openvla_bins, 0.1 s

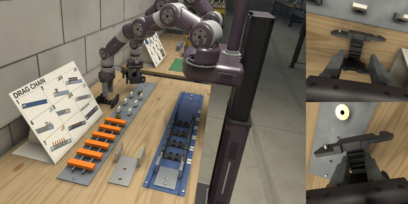R -120 -147 1609, -9 89 44, -94 8 -33, 35. L -248 -52 1410, -6 90 44, -25 41 -88, 56. Base. Camera 656, 7 -90 -44

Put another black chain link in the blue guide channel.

133 126 129 128 124 127 69 128 128 128 128 128 128 153 128 128 128
